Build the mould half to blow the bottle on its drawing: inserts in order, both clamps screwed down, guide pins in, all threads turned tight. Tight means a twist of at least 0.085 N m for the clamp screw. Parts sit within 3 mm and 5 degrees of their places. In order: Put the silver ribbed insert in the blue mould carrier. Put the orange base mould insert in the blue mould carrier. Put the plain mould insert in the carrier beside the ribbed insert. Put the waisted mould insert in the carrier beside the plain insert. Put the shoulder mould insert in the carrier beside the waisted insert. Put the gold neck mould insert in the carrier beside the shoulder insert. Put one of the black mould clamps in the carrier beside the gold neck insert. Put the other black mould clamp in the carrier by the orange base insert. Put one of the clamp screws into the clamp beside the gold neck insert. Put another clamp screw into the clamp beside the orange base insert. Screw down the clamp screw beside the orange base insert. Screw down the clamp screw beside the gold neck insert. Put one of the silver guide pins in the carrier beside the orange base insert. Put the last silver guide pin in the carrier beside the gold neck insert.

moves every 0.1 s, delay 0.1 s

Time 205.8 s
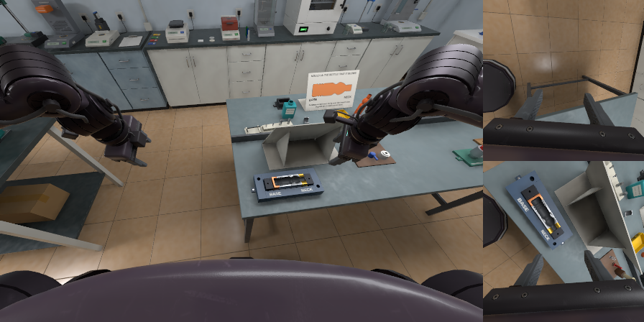C553 R576599335505594534533467589070e627532263 L426598334495594534500466594070e376533261 E500553

B502536442
B502539438
B502542433
B503544430
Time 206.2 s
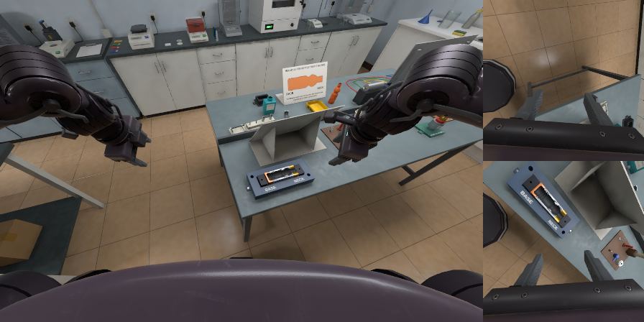C553 R576599335505594534533467588070e627532263 L426598334495594534500466594070e376533261 E500553

B503546427
B504548424
B504549421
B504550420
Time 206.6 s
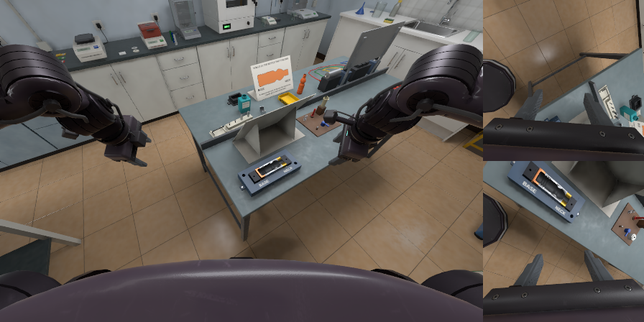C553 R576599335505594534533467589070e627532263 L426598334495594534500466594070e376533261 E500553

B504551418
B504551418
B504551418
B504550419
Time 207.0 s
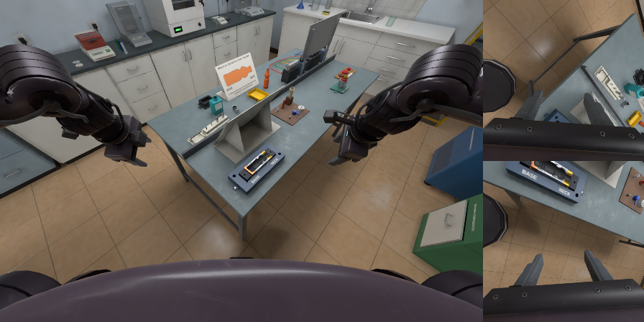C553 R576599335505594534533467588070e627532263 L426598334495594533500466594070e376533261 E500553

B503550420
B503549422
B503548424
B504546426
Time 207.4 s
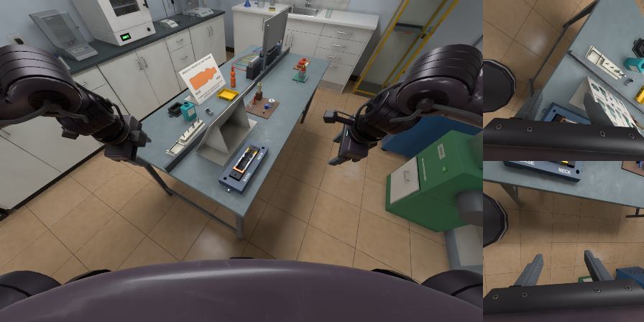C553 R576599335505594534533467588070e627532263 L426598334495594533500466594070e376533261 E500553

B503544429
B503542433
B502539437
B502536441
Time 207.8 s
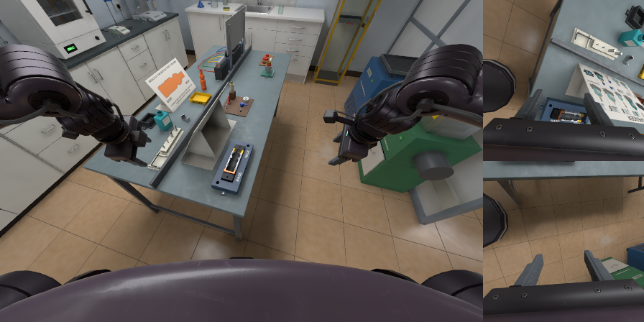C553 R576599335505594534533467589070e627532263 L426599334495594533500467594070e377533261 E500553

B502534446
B501531451
B501527457
B501523463
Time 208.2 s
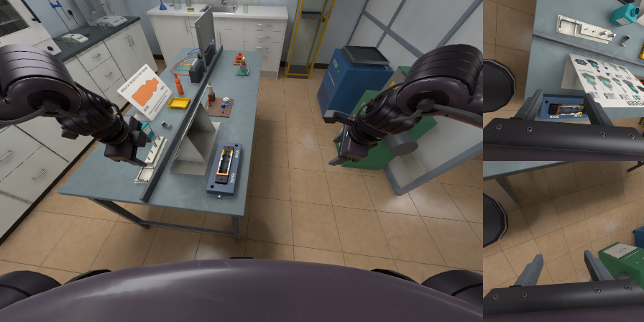C553 R576598335505594534533467588070e627532263 L426598334495594533500466594070e377533261 E500553

B501519469
B500516475
B500512481
B500507488
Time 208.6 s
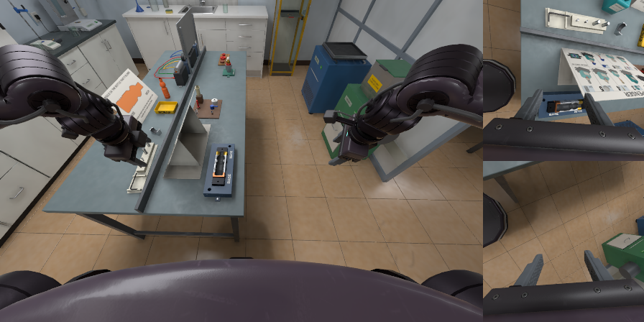C553 R576599335505594534533467589070e627532263 L426599334495594533500466594070e377533261 E500553

B500503495
B500503499
B501508500
B502515499
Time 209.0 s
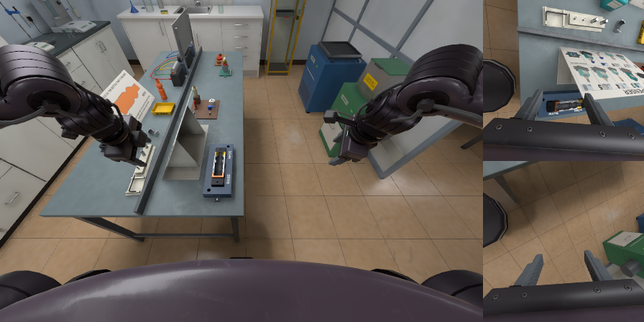C553 R576599335504594534533467588070e626532263 L426598334494594534500466594070e375533261 E500553

B502521498
B502527498
B503533498
B504539497
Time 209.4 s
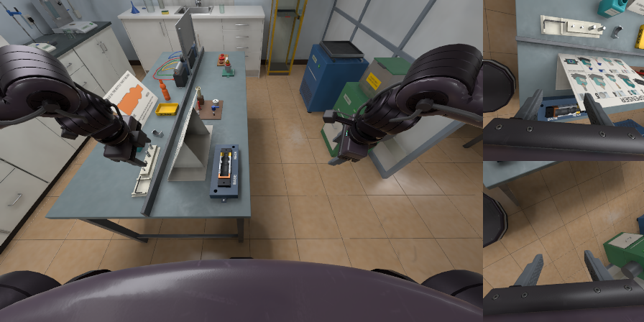C553 R575599335505594534533467589070e626531263 L425598334495594534500466594070e376533261 E500553

B505544497
B505548496
B505552496
B506555496
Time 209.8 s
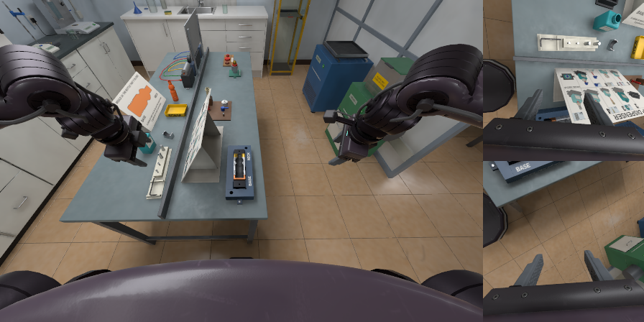C553 R576599335504594533533467589070e626531263 L426598334494594533500466594070e376533261 E500553

B506558496
B506561496
B507563496
B507563495
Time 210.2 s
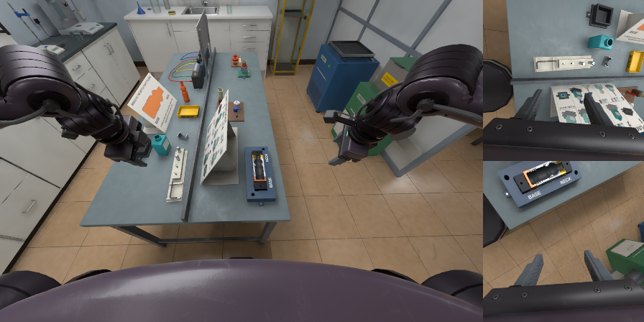C553 R576599335505594534533467588070e627532263 L426598334495594534500466594070e376533261 E500553

B507563495
B506563495
B506562496
B506560496
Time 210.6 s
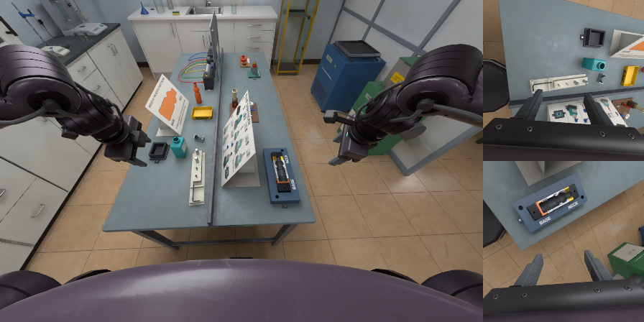C553 R576599335505594533533467589070e627532263 L426598334495594533500466594070e376533261 E500553

B506558496
B506555496
B506551496
B505547496
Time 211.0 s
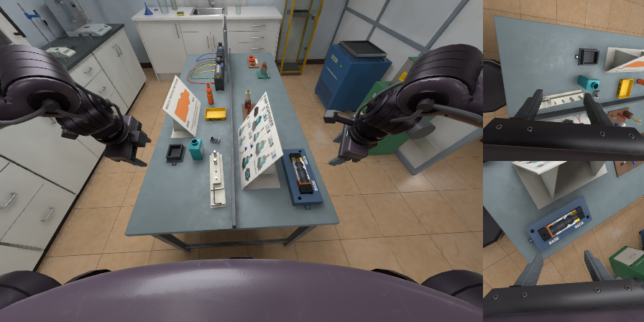C553 R576598335505594534533467588070e628532263 L426599334495594534500466594070e377533261 E500553

B504542497
B504537498
B503532498
B502526498
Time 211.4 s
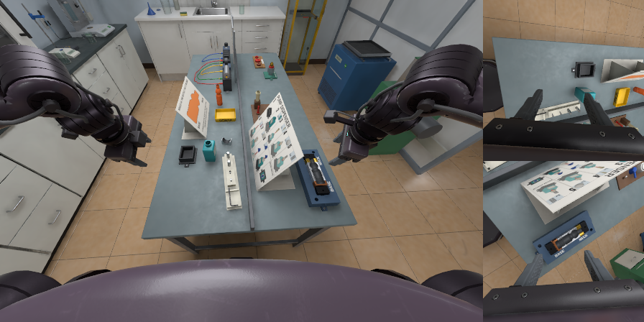C553 R576598335505594534533467588070e628532262 L426599334495594534500466594070e377533261 E500553

B502520498
B502513499
B501507499
hold
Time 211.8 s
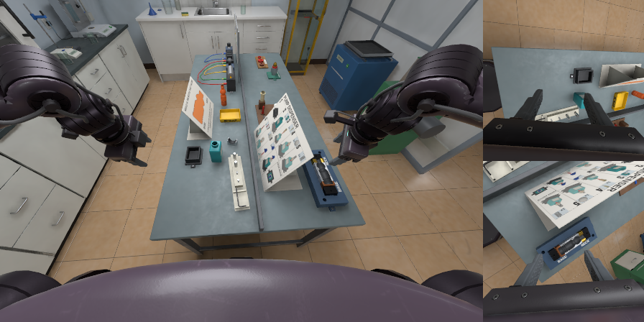C553 R576598335505594534533467589070e628532262 L426599334495594533500466594070e377533261 E500553

hold
hold
hold
hold
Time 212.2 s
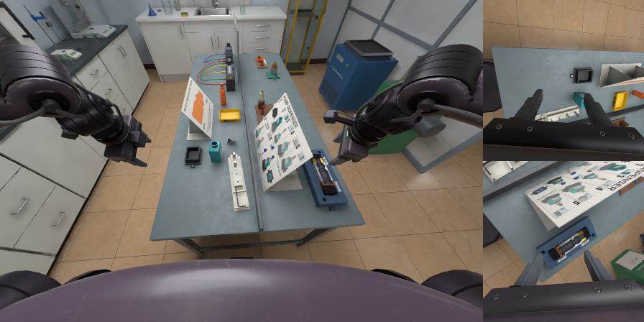C553 R576599335505594534533467588070e626532263 L426598334495594534500466594070e376533261 E500553

R494500500499500500460
R489502501499499500460e492489511
R479504503498499500460e485481520
R469506505496498500500e478479530
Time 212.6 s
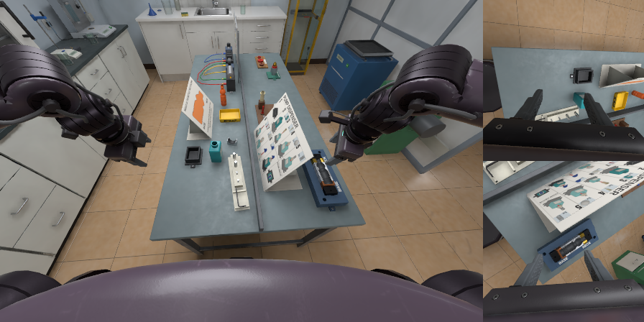C553 R571600336504595532532469589070e623527267 L426598334495594534500466594070e376533261 E500553

R459509507495497500500e471482539
R453512508494497500469e465485543
R453518507494497500500e462491542
R456523507495497501500e463499538
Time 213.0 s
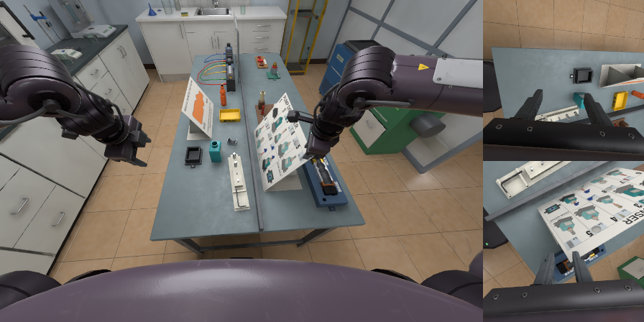C553 R551606339504597523528477593030e609520285 L426599334495594533500466594070e377533261 E500553

R460529506495497501500
R463533506496498501500
R464536506496498501500
R464537506496497501500
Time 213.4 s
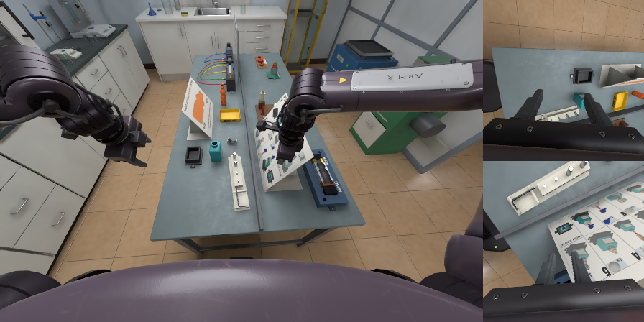C553 R534621343503599515525485596026e593525300 L426598334495594534500466594070e377533261 E500553

R465538506496497501500
R465538505496498501500
R465537505496498501500
R466537506496498500500
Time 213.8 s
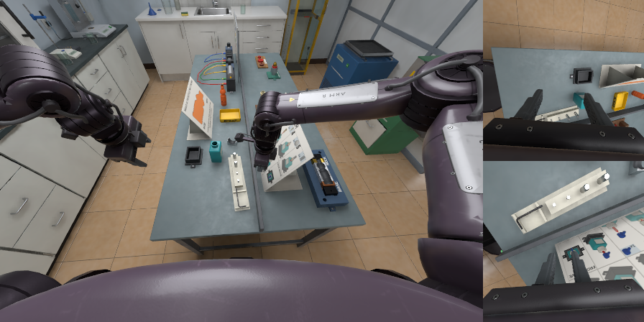C553 R517638346501600508521492597026e576536309 L426599333495594534500466594070e377533260 E500553

R466537506496498501500
R466536505496497501500
R472531505497498501500
R478524503498499501500
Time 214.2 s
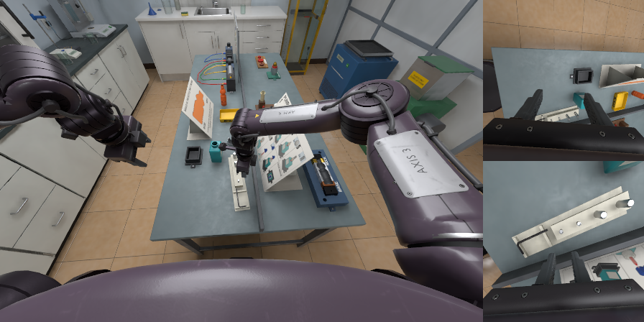C553 R503654348501600501518499598026e558548312 L426599333495594534500466594070e377533260 E500553

R486516502
R493508501
R498502500500500500500
hold
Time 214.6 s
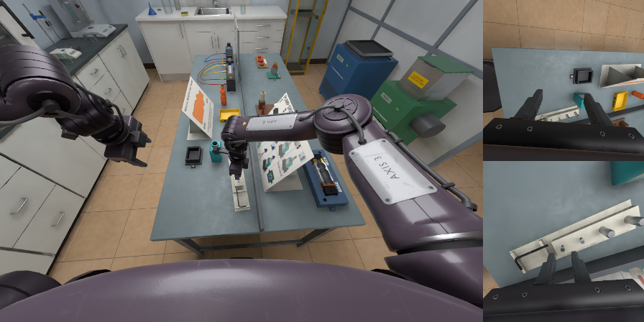C553 R498659349501600500518500598026e551552312 L426598333495594534500466594070e377533261 E500553

hold
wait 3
R503499499
hold
hold
